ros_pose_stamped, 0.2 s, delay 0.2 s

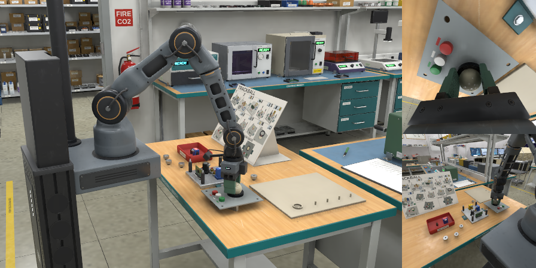R 398 -207 51, 0 0 -100, 78 63 0, 42. Base. Camera -352 -1328 666, 47 83 -30, 87 -49 0
pose: {position: {x: 0.3978, y: -0.2068, z: 0.0513}, orientation: {x: 0.430, y: 0.903, z: -0.001, w: 0.000}}
gripper: {position: 0.0424}
base: {forward: 0.0000, left: 0.0000, turn_left: 0.000}

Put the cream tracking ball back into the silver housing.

pose: {position: {x: 0.4095, y: -0.1556, z: 0.1001}, orientation: {x: 0.430, y: 0.903, z: -0.001, w: 0.001}}
gripper: {position: 0.0357}
